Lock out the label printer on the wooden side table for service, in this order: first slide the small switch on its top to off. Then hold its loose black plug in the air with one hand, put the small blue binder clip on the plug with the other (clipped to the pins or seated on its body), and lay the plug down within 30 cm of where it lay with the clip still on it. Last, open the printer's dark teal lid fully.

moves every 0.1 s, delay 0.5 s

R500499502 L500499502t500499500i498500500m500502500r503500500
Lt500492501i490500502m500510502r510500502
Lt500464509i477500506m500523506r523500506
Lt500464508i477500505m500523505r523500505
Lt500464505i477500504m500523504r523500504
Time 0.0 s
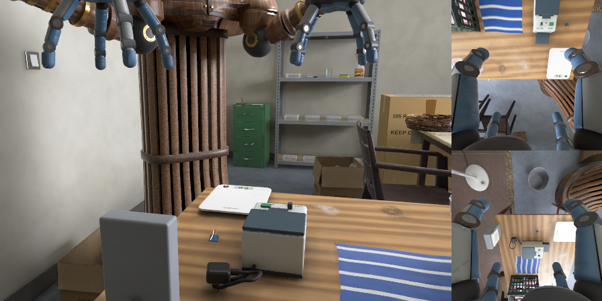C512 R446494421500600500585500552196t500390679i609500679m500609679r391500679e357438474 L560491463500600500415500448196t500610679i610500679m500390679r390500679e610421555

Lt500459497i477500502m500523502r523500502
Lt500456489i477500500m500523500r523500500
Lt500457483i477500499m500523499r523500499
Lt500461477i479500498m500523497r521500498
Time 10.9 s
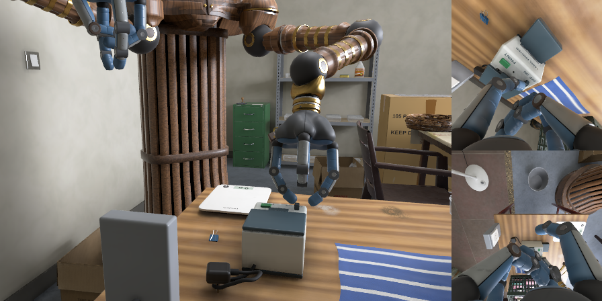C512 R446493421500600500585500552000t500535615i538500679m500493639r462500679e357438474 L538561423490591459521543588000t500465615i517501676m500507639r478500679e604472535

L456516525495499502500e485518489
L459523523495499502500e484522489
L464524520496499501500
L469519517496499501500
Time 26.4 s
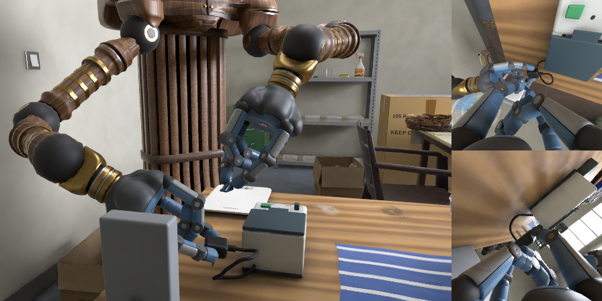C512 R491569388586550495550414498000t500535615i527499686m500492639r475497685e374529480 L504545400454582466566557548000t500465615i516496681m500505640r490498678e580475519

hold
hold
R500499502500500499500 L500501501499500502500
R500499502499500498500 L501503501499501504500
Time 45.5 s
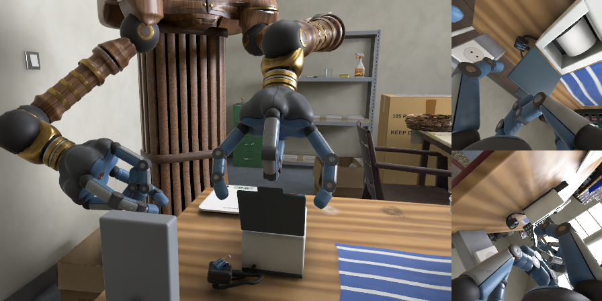C512 R466558401588545489546412507000t500535615i535500679m500493640r466500679e356534503 L517547384487586451521551583000t500465615i577500679m500508639r423500679e568471514

Rt500500507 L507468525t500501507e520476510
L507469527
L506473525
Rt500498504 L505478520
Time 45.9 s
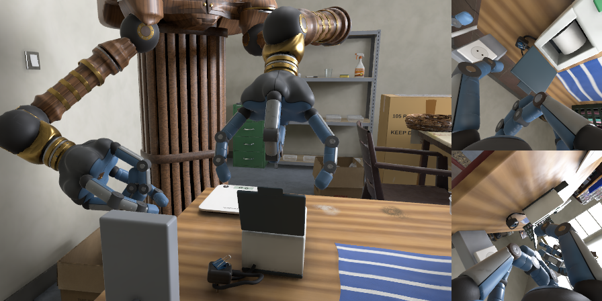C512 R466558401588545489546412507000t500535614i535500679m500493639r466500679e356534503 L518539388487586450520551583000t500465614i577500679m500508638r423500679e574467516

L503484514
L502491509
Rt500499505 L501496505t500501506
Rt500500506 L501497502t500501507
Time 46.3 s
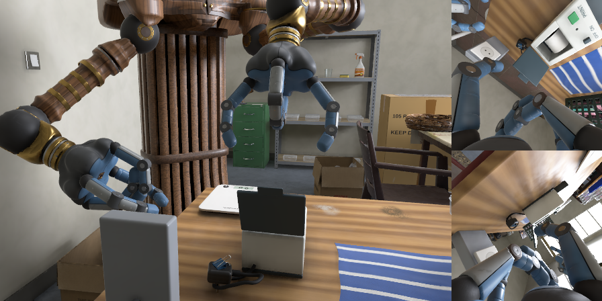C512 R466558401588545489546412507000t500535615i535500679m500493640r466500679e356534502 L521526399488586450521552583000t500465615i577500679m500508639r423500679e584456522

hold
Rt500500507
hold
Rt500499507
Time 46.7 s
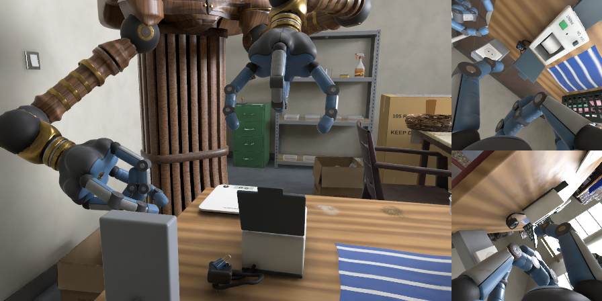C512 R466558401588545489546412507000t500534614i535500679m500493639r466500679e356534502 L522521404487586450521551583000t500465614i577500679m500508638r423500679e590452525

Rt500498504
Lt500501506
hold
Rt500499505 Lt500500507
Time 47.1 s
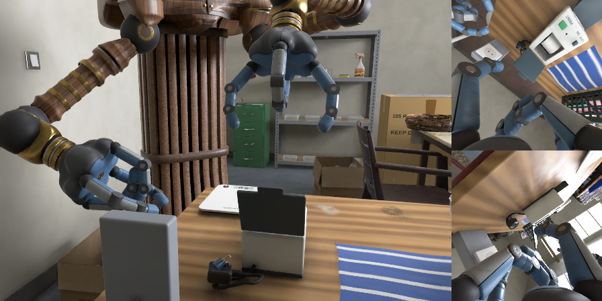C512 R466558401588545489546412507000t500535615i535500679m500493639r466500679e356534502 L522521404487586451520551583000t500465614i577500679m500508639r423500679e590452525

Rt500500506
hold
Rt500500507 Lt500501507
hold
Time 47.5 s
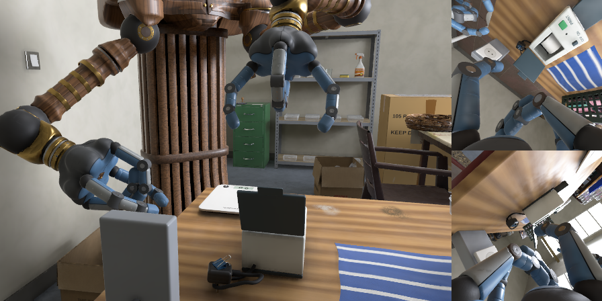C512 R466558401588545489546412507000t500534614i535500679m500493639r466500679e356534502 L522521404487586451521551583000t500465615i577500679m500508639r423500679e590452525

Lt500501506
Rt500498504 Lt500501507
Rm500494491 Lt500501507
hold
Rt500499505
Rt500500506
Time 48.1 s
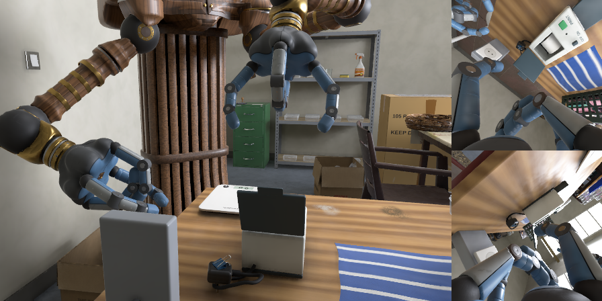C512 R466558401588545489546412507000t500535615i535500679m500493640r466500679e356534502 L522521404487586451521551583000t500465615i577500679m500508639r423500679e590452525

hold
Rt500500507 Lt500501506
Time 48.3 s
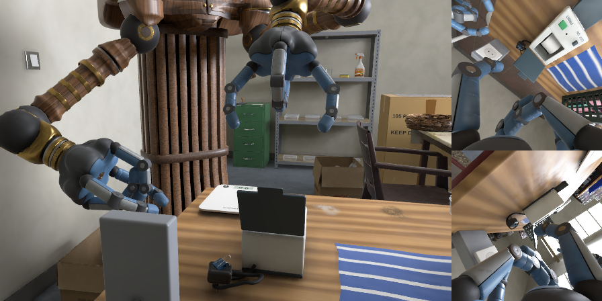C512 R466558401588545489546412507000t500535615i535500679m500493640r466500679e356534502 L522521404487586451521551583000t500465615i577500679m500507639r423500679e590452525

Lt500501507
Rt500499507
Rt500498504
hold
Lt500501507
Rt500499505
Rt500499506 Lt500501506
Lt500501507
Rt500500507
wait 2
Rt500498504 Lt500501507
hold
Lt500501506
done
